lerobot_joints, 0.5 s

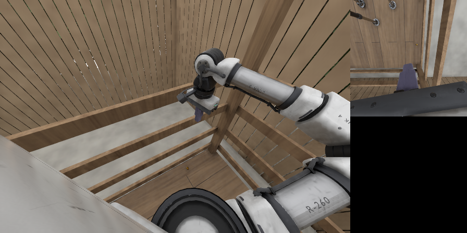R joints 53 107 -68 123 -63 98 -80, 591 81 1030, 0 0 -100, 43 90 0, 0. Torso joints 587. Base. Camera 244 33 1381, 64 28 -71, 40 -92 0
{"j1.pos": 53.4, "j2.pos": 107.1, "j3.pos": -67.7, "j4.pos": 123.0, "j5.pos": -63.4, "j6.pos": 98.2, "j7.pos": -79.7, "grip.pos": 0, "t1.pos": 587.0, "forward.pos": 0.0, "left.pos": 0.0, "turn_left.pos": 0.0}

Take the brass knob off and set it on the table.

{"j1.pos": 53.4, "j2.pos": 107.0, "j3.pos": -67.8, "j4.pos": 123.2, "j5.pos": -63.5, "j6.pos": 98.1, "j7.pos": -79.7, "grip.pos": 0, "t1.pos": 535.1, "forward.pos": 0.0, "left.pos": 0.0, "turn_left.pos": 0.0}
